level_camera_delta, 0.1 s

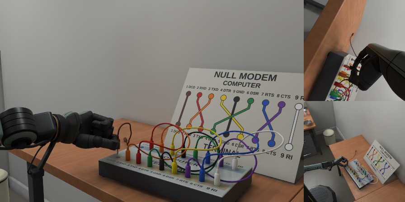R -82 237 759, 95 27 14, -14 -4 99, 0, tips 23 43 128, 26 66 131, 8 54 75, -13 52 67. Base. Camera 326, 0 17 99, 100 0 0

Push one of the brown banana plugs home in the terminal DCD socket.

R499503501501500498501t501507497i501492496m500499501r500500500 B500500500
